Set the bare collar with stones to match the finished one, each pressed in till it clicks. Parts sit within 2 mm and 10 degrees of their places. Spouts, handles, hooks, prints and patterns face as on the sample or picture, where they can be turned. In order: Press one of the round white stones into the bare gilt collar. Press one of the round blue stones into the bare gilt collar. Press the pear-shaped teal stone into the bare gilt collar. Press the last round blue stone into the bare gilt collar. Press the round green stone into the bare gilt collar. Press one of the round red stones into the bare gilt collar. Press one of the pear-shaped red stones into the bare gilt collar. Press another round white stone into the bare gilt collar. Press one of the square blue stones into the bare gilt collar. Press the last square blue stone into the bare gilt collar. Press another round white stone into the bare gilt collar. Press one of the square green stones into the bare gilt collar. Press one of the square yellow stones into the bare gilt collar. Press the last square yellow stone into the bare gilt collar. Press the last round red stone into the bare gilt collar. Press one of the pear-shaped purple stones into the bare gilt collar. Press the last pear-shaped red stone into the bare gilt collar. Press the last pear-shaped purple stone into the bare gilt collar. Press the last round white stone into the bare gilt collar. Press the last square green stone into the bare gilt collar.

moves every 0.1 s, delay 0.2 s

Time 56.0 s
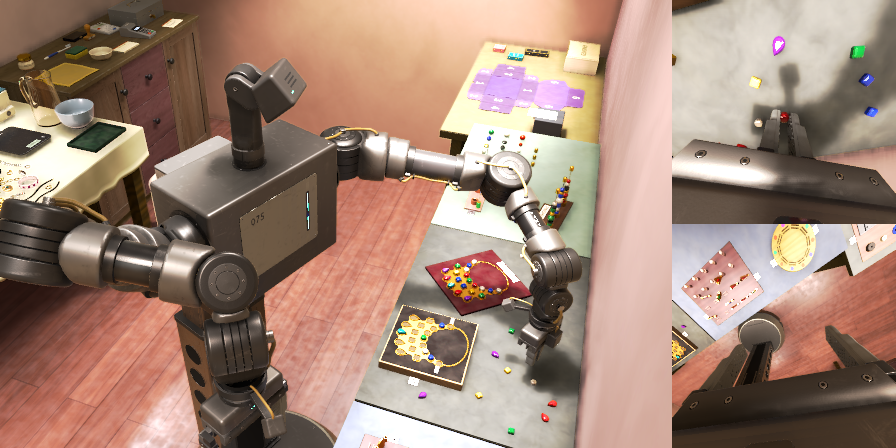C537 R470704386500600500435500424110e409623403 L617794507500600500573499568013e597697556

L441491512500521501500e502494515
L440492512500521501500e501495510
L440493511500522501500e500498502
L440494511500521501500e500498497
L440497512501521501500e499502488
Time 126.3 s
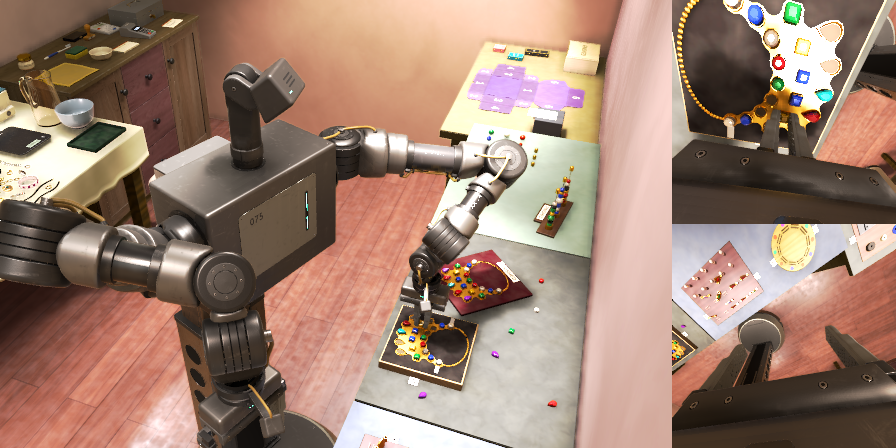C537 R469704386500600500435500424110e409623403 L555794536500600500406500535013e598697569

L500500500500500500510
L500500500500500500503
hold
hold
hold
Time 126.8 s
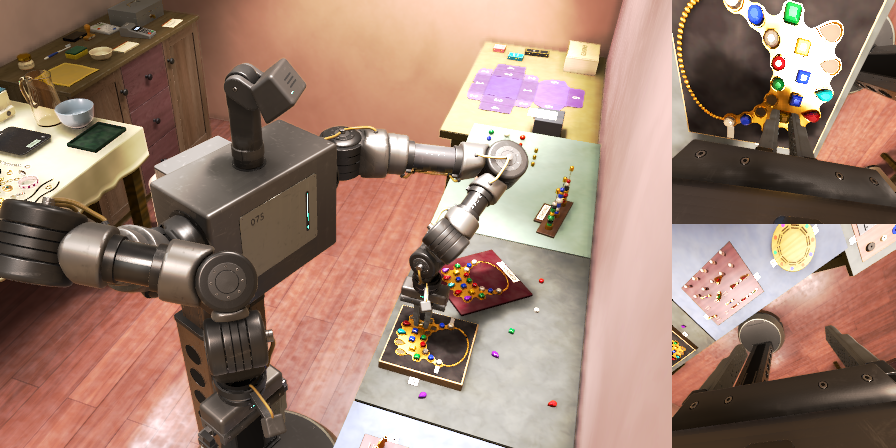C537 R469704386500600500434500424110e409623403 L555794536500600500406500535021e598697569

hold
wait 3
L500493500
L501487501500499500500e502485500
L510485505500494500500e501482513
L521488511500488500506
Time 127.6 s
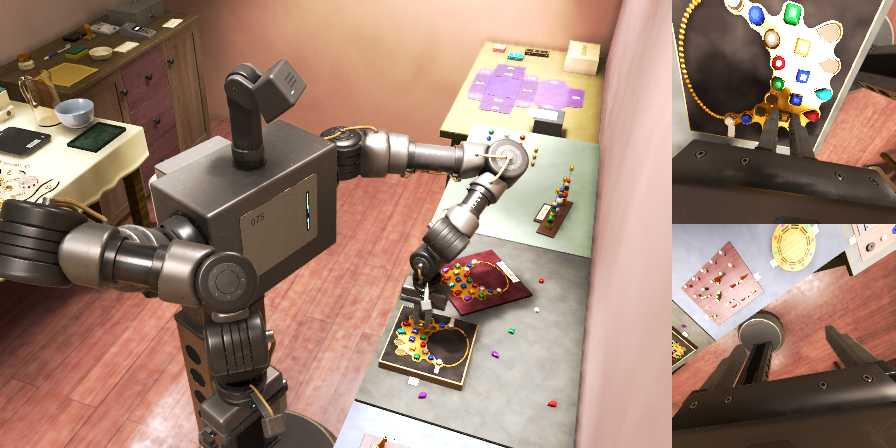C537 R470704386500600500435500424110e409623403 L555793536500600500406500535016e598696569

L535491519500480500500
L546494525500474500500
L552498528500470500500
L552500528500469500500e485503558
L552500528500468499500e484504547
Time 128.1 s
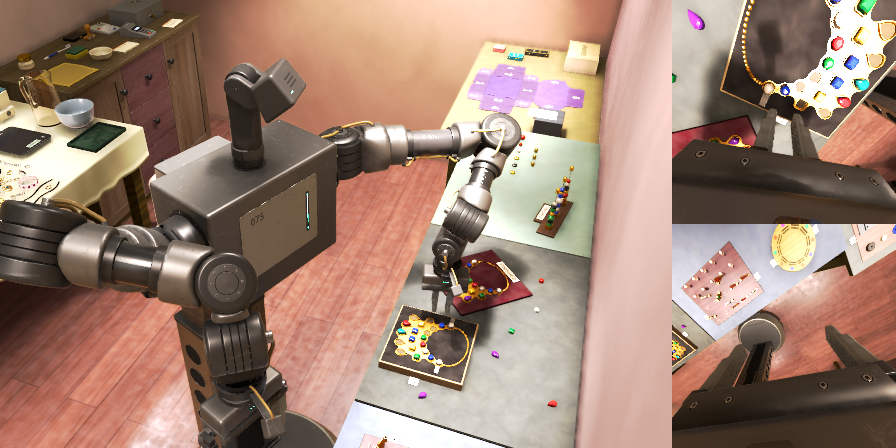C537 R469704386500600500435500424110e409623403 L571788544500600500400500506022e596689587

L552501528500468499500e486500538
L552501528500469499500e488499528
L552503528500469500500e490502521
L553503528500468500500e494502514
L553504528501468499500e497502506
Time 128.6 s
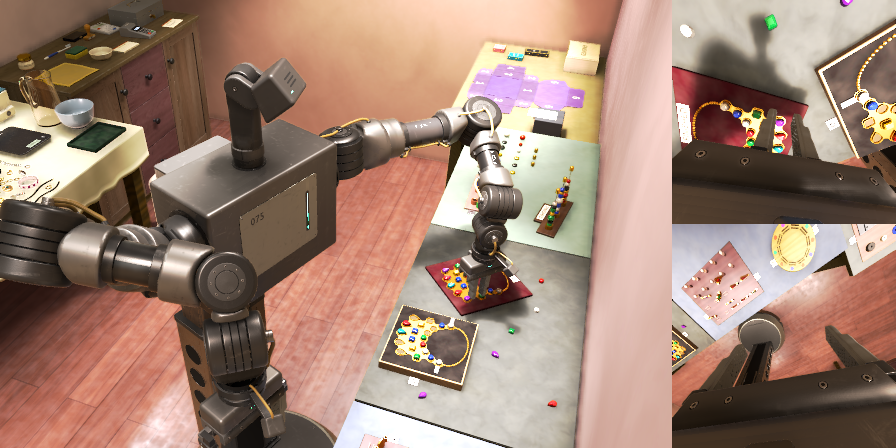C537 R469704386500600500434500424110e409623403 L596788558500600500412500453022e589689610

L553505528501468499500e499502501
L552506527500468499500e503502496
L552507527500469499500
L553508527500468499500
L550510526501469500500
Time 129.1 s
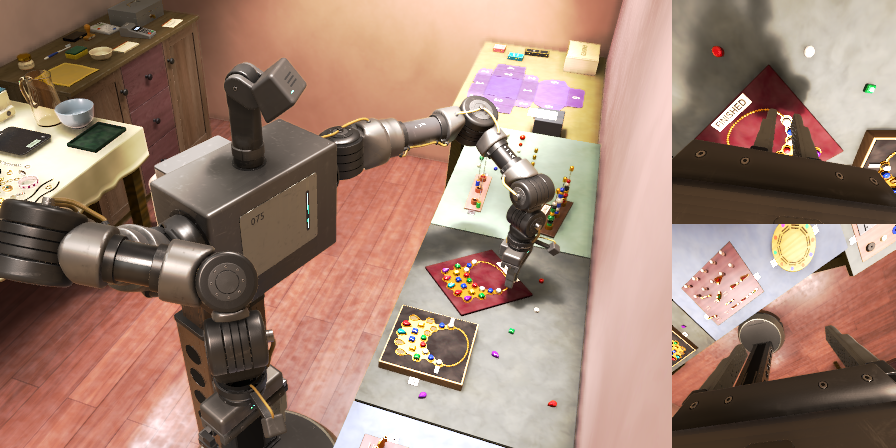C537 R469704386500600500435500424110e409623403 L622791573499600499450499414022e588690613

L545512524501471500500
L537514519501476499500
L526515513500483499500
L513510506500491499500
hold
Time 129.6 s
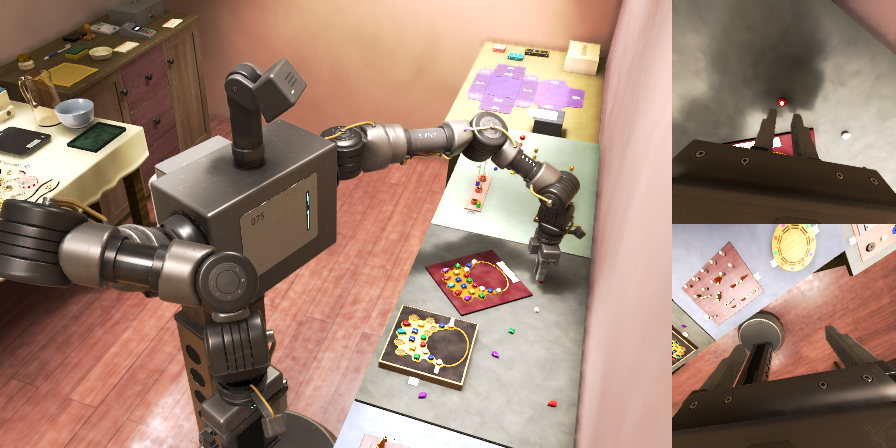C537 R470704386500600500435500424110e409623403 L644796585499600500495500400022e592695602

hold
L499500500
hold
L500503500
L499508499501499500500
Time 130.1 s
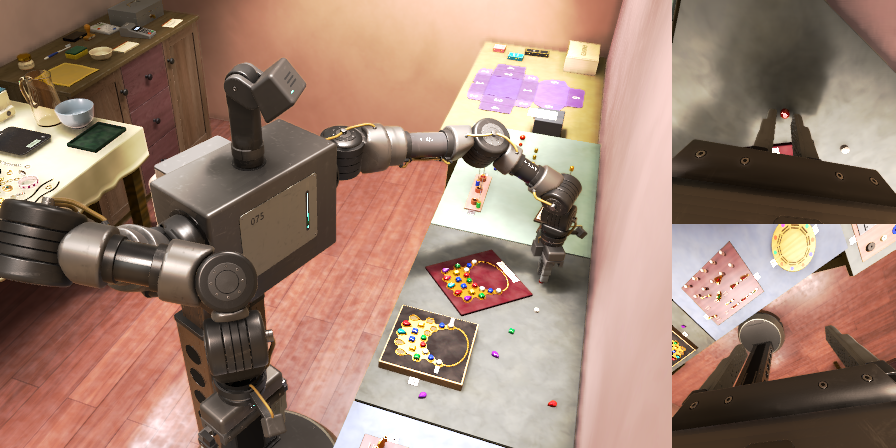C537 R469704386500600500435500424110e409623403 L646798586500600499500499400022e593698599

L499509499
L499506499
hold
L500501499
hold
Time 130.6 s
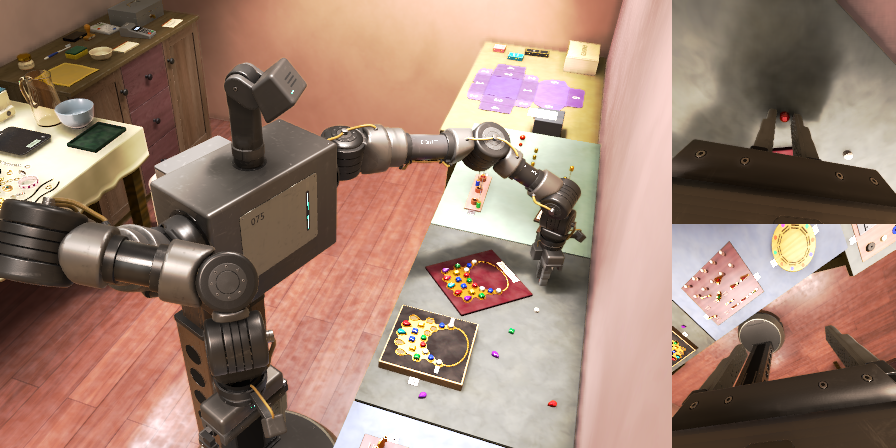C537 R470704386500600500435500424110e409623403 L646801585500600500501500400022e593700597

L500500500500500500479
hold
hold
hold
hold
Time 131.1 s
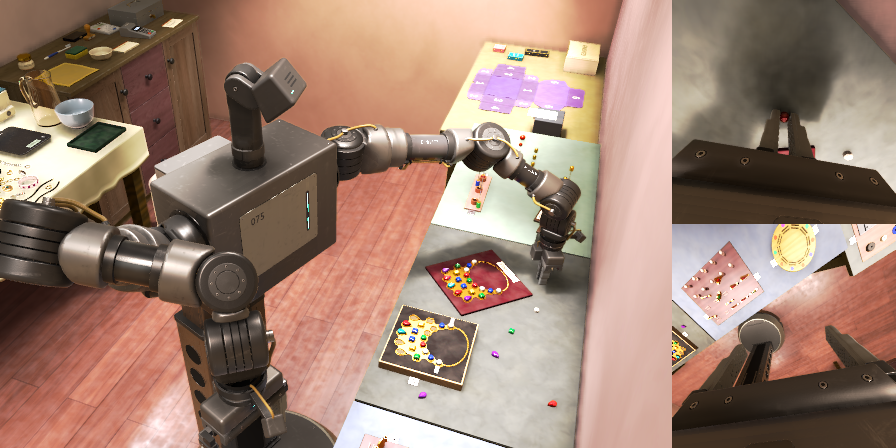C537 R470704386500600500435500424110e409623403 L646801585500600500501500400013e593700597

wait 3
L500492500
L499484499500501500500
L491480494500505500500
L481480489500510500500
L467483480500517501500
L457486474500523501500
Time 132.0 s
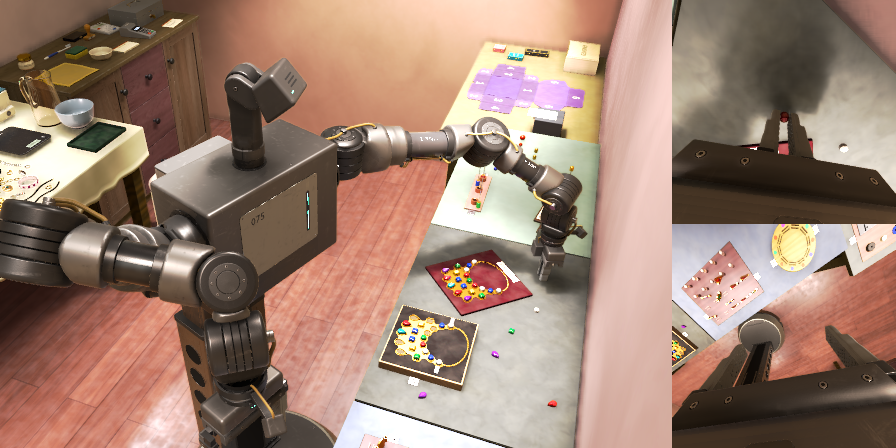C537 R470704386500600500434500424110e409623403 L645796584500600500499500400013e593697600

L451489470500526501500
L449491469499527501500e494491515
L449493468499528501500e496492508
L449494468500528501500e500493500
L448495468500528501500
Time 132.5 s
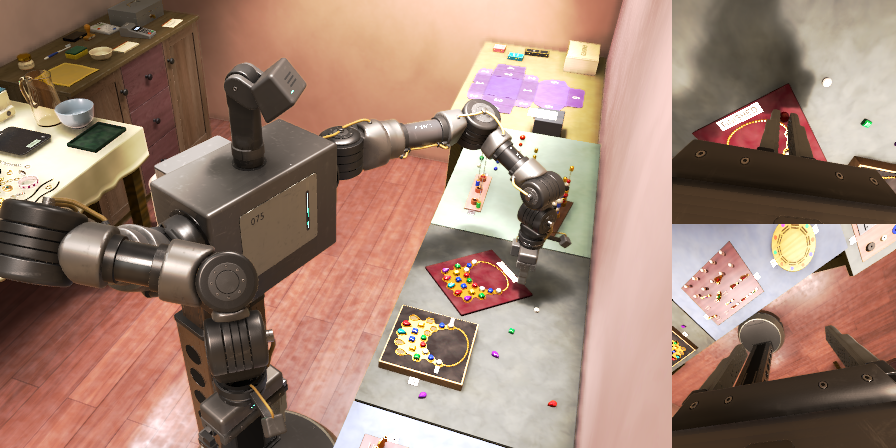C537 R469704386500600500434500424110e409623403 L625789572501600500462501407013e589691611

L449496468500527501500
L449497468500528501500
L448498468500528501500
L448498468500528501500
L449499468499527501500e512500466
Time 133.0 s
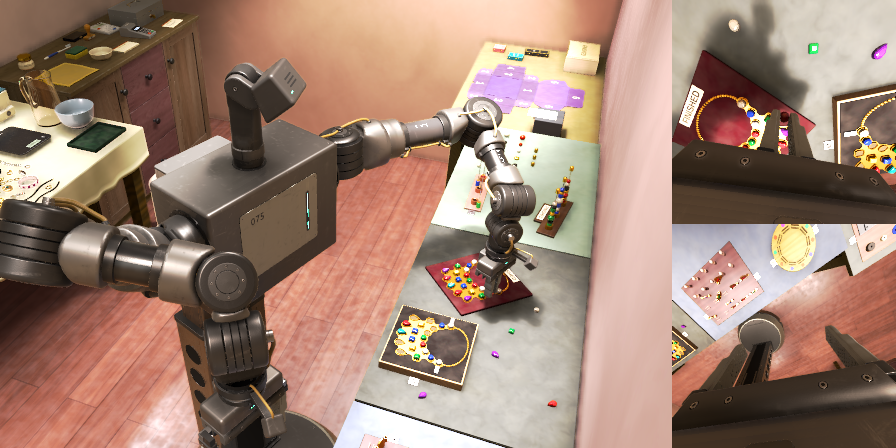C537 R469704386500600500435500424110e409623403 L600787556501600500424501435013e590689608

L449500468499528500500e513499457
L449501469500528500500e512503448
L451502470500527501500e509506444
L455503472500525501500
L463506477500521501500
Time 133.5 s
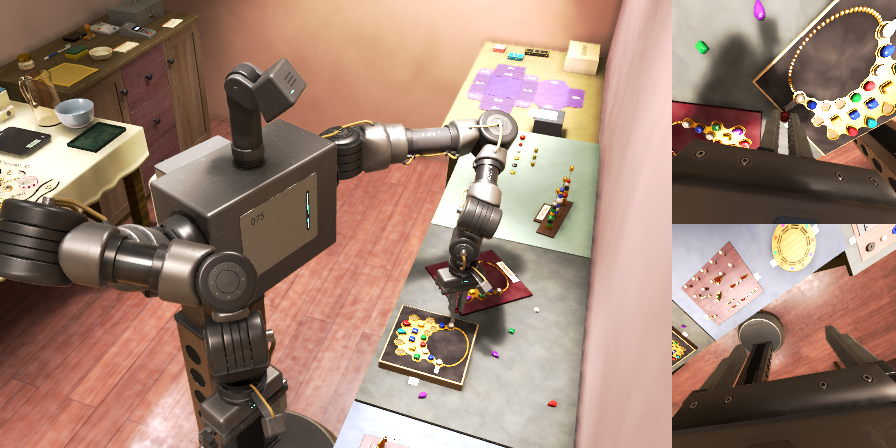C537 R469704386500600500435500424110e409623403 L575787540501600500402501478013e596689589

L473507483500515500500
L485508491500508500500
L494507497
hold
hold
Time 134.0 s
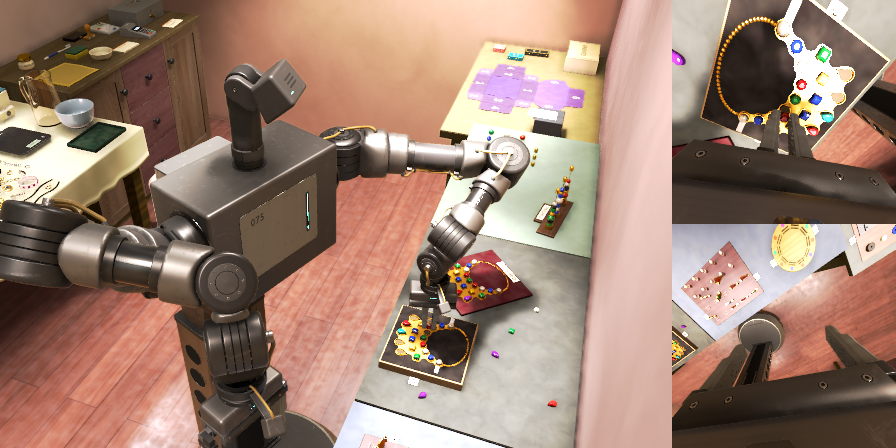C537 R469704386500600500435500424110e409623403 L558789529500600500400500510013e598694567

L501500500
hold
hold
L500504500
L500508501
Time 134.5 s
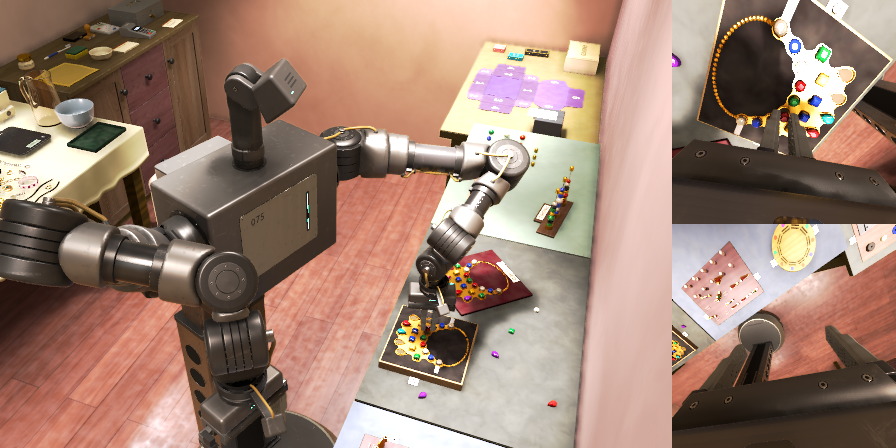C537 R469704386500600500435500424110e409623403 L558791529500600500400500510013e598695567

L500509501
L500508500
L500507500
L500507500
L500508500
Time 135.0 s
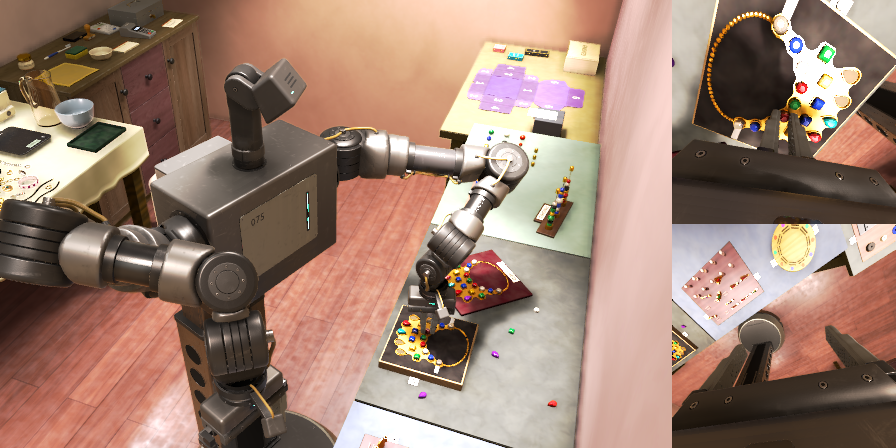C537 R470704386500600500435500424110e409623403 L558794529500600500400500510013e598697567

L500510500500499501500
hold
hold
L500504500500500500500
L500501500
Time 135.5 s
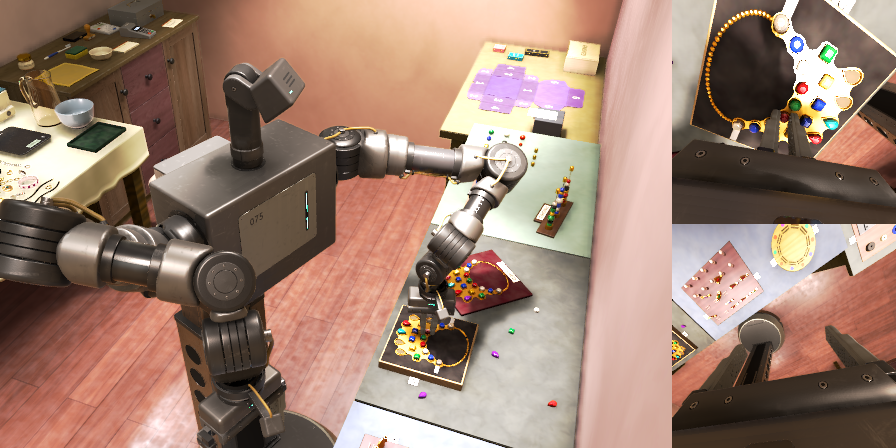C537 R469704387500600500435500424110e409623403 L558794529500600500400500509013e598698567

L500500500
L500500500500500500510
L500500500500500500503
hold
hold
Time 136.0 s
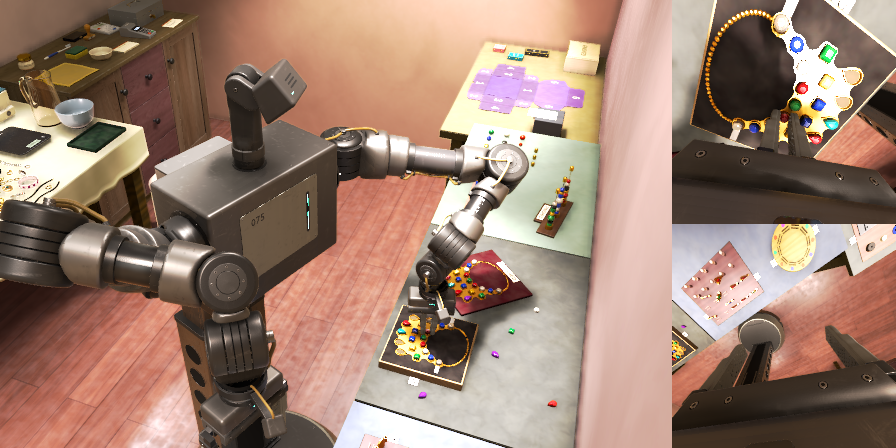C537 R470704386500600500435500424110e409623403 L558794529500600500400500509013e598698567

hold
hold
hold
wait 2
L500493500
L502487499500499500500
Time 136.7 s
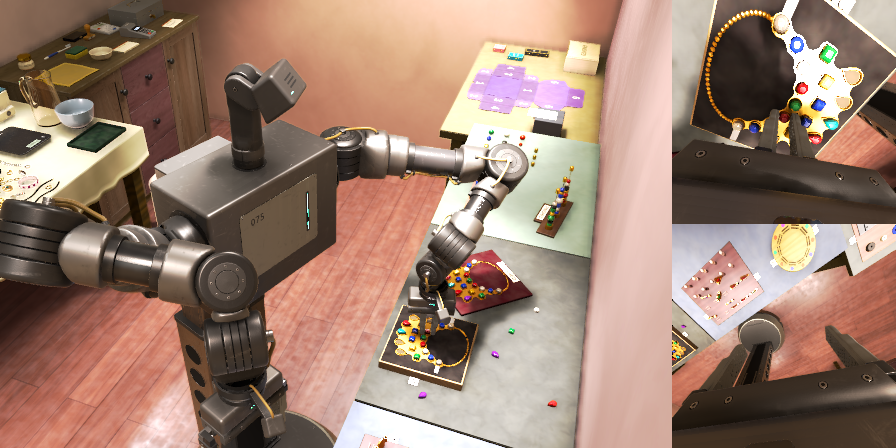C537 R469704386500600500435500424110e409623403 L559794529500600500400500509016e598698567

L510483497500494500500
L521484494500488500507
L537490489500483500500e501484515
L550497486500480500500e500488514
L557504484500479500500
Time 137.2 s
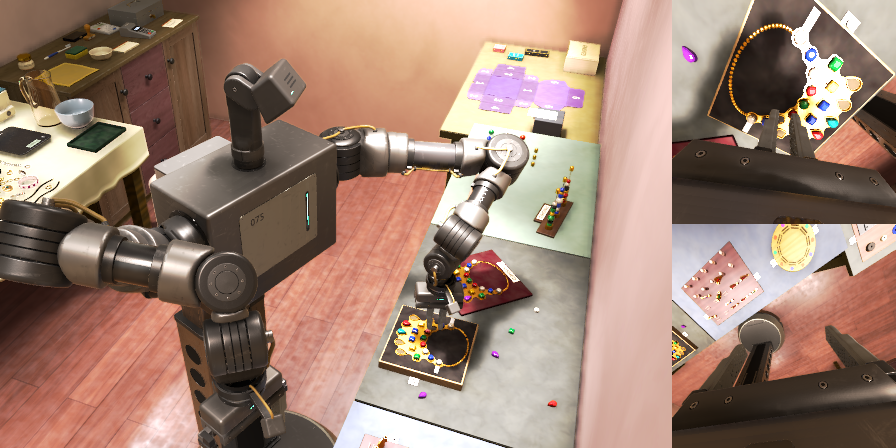C537 R469704386500600500435500424110e409623403 L564788528500600500400500499022e598693570

L557509484500479500500
L554513484500479500500
L549517485500479499500
L537520489500482499500
L524521493500485499500
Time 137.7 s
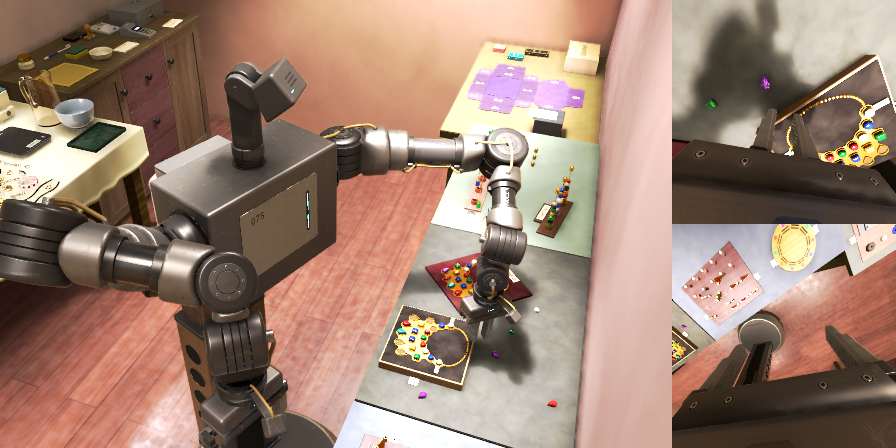C537 R470704386500600500435500424110e409623402 L591791520499600500407499463023e598691573

L511514497500490499500
L503506499
hold
hold
hold
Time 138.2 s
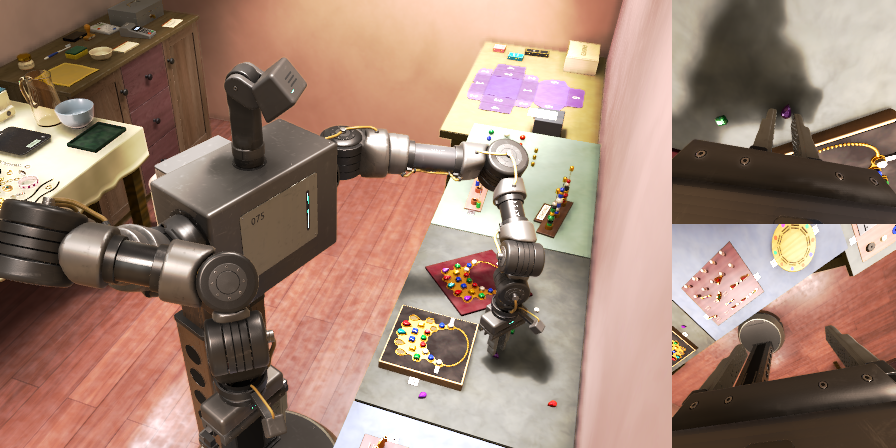C537 R470704386500600500435500424110e409623402 L600798518500600500415500447023e598696569

L499505499499501500500
L498509498
L498508499500501500500
L499504499500501500500
hold
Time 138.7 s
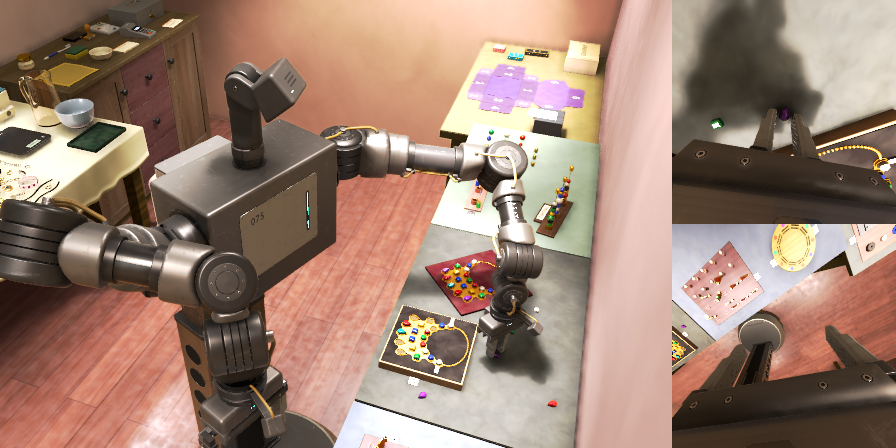C537 R470704386500600500435500424110e409623402 L599800517500600499415500448023e598698569

hold
hold
L500500501500500500478
hold
L500500500
hold
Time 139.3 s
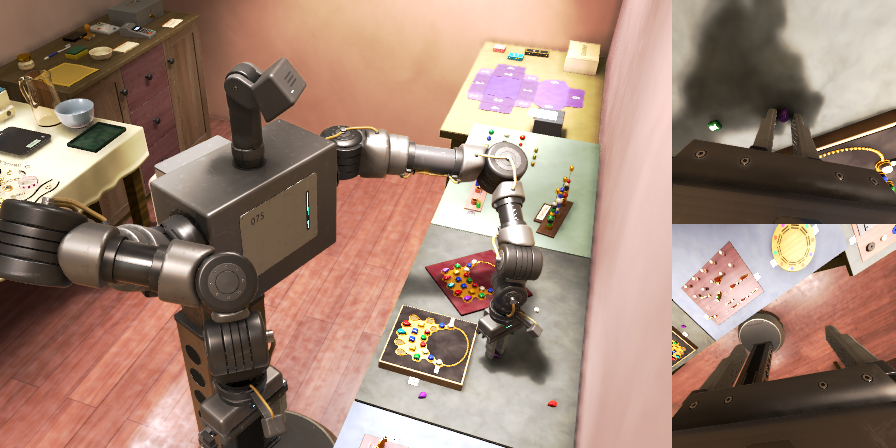C537 R469704386500600500435500424110e409623402 L599801517500600499414500448023e598698569

hold
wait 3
L500492500
L499484500500499500500
L493478500500497500500
L484478500500493500500e501487503
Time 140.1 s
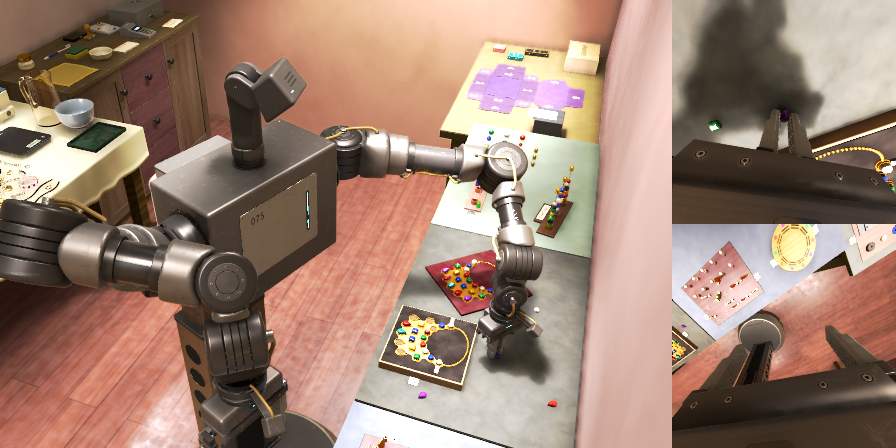C537 R470704386500600500435500424110e409623402 L599800517500600500414500448013e598698569

L470479499500489500500e501487500
L458481498501486500500
L449485497501485501500
L447488496500484501500
L446493497500484501500
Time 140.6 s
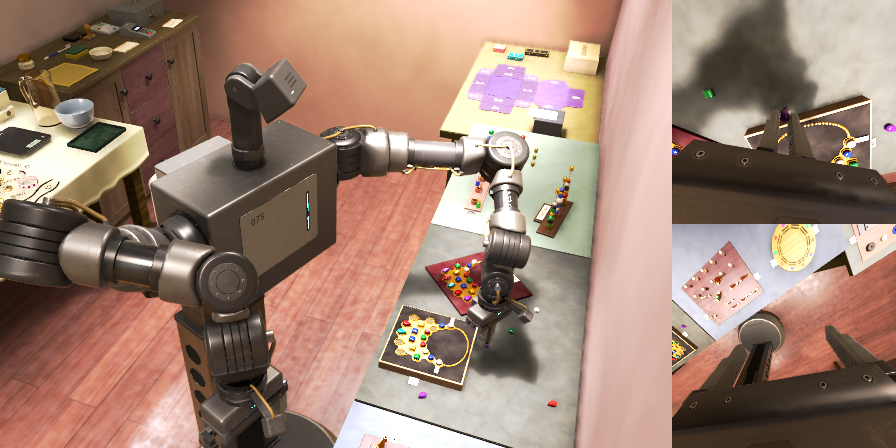C537 R470704386500600500435500424110e409623403 L589790517501600499422500437013e598692570

L447496498500484500500
L447498497500484500500e495495459
L446499498501484500500e493495452
L448500497501484501500e488499449
L450503498500484501500
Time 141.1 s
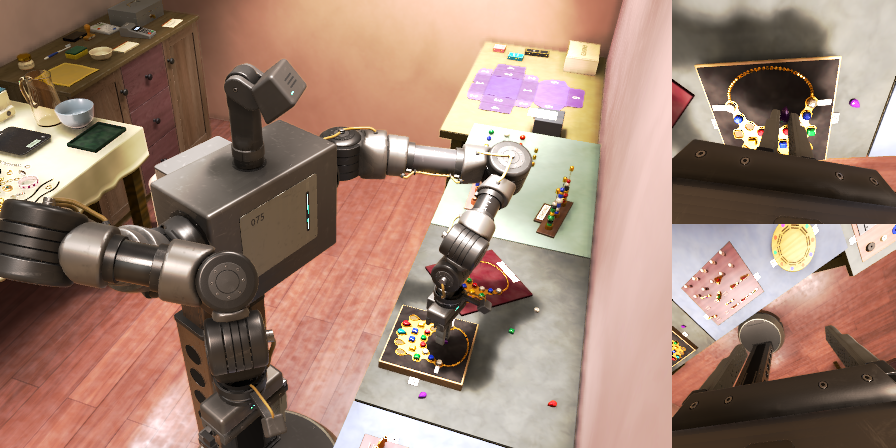C537 R470704387500600500434500424110e409623403 L562786515501600499442500419013e597692558

L461507498500487500500
L473510499500490500500
L487510500500494501500
L495508500
L500504500500499500500
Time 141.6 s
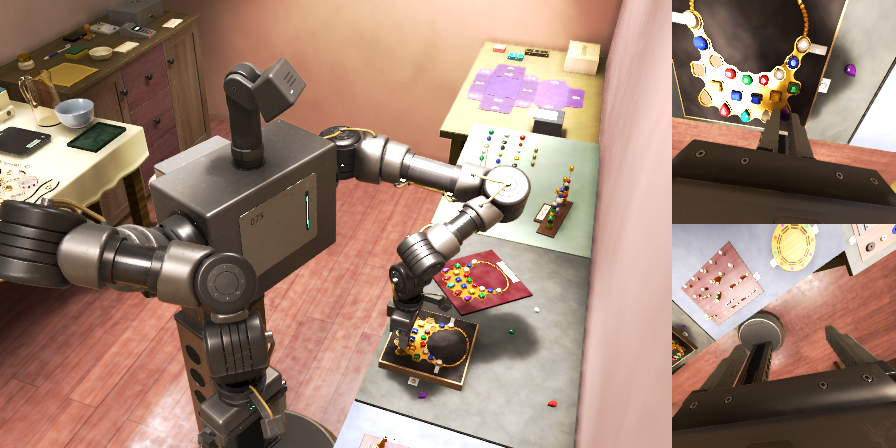C537 R469704386500600500434500424110e409623402 L541788513501600500462500407013e592695536

hold
L500500500
hold
hold
L500504501500502500500
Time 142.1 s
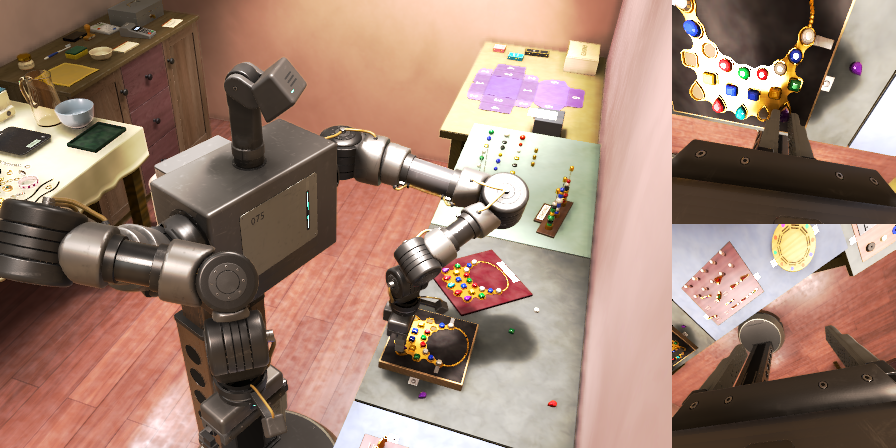C537 R470704386500600500435500424110e409623402 L540791513500600500465500406013e591698535

L499507501500503500500
L499509500
L499508500
L500507500
L500506500
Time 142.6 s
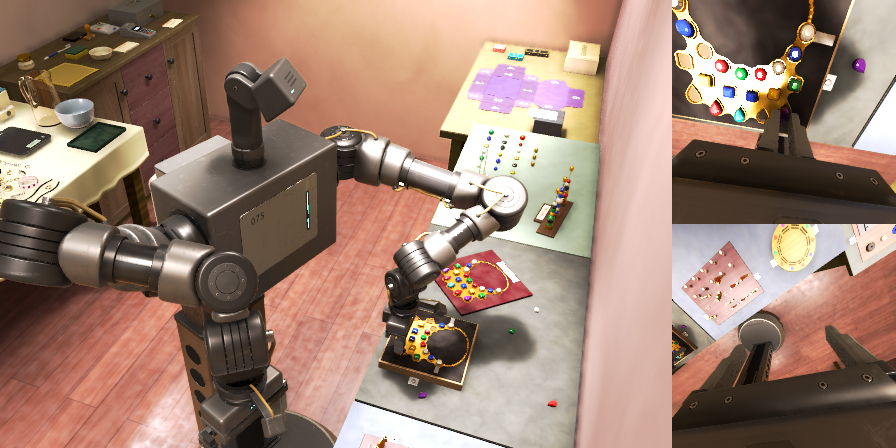C537 R470704386500600500435500424110e409623402 L540793514500600500462500407013e591700535

L500508500
L500510500
hold
hold
L500504500
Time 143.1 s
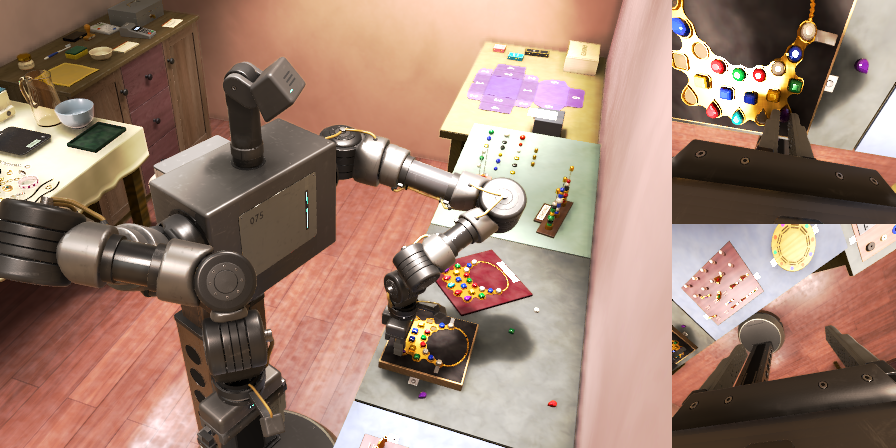C537 R469704387500600500435500424110e409623402 L540794514501600500462500407014e591701535

L500500500
hold
L500499500500500500510
L500499500500500500503
hold
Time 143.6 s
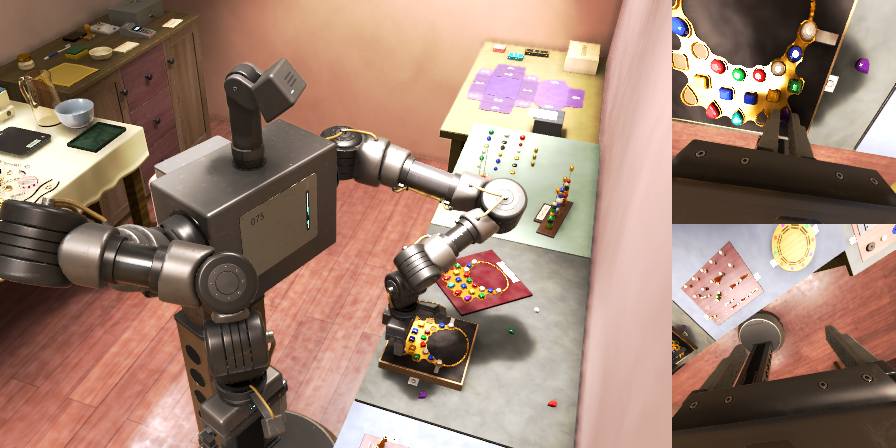C537 R470704386500600500435500424110e409623402 L540794514500600500462500407013e591701535

L500500500
hold
hold
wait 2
L500494500
L502488499
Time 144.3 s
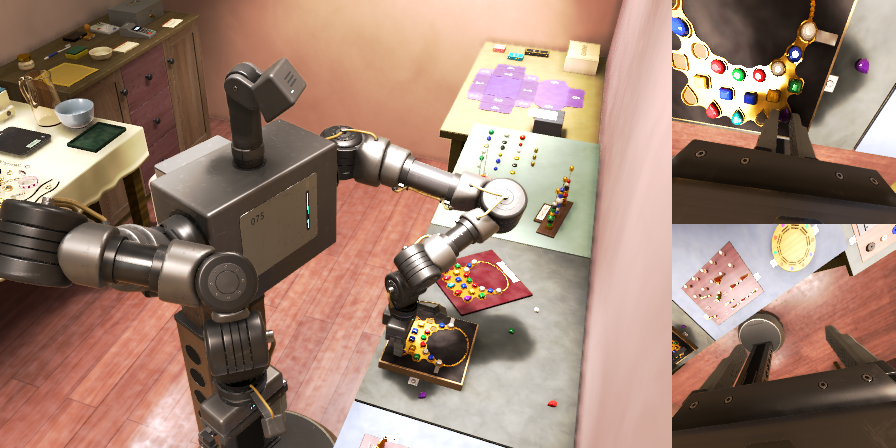C537 R469704386500600500435500424110e409623402 L540794514500600500462500407016e591701535

L511485495499497499500
L522487491499494499506
L537492485499491498500
L548497481499489498500e510485525
L555501479498488497500
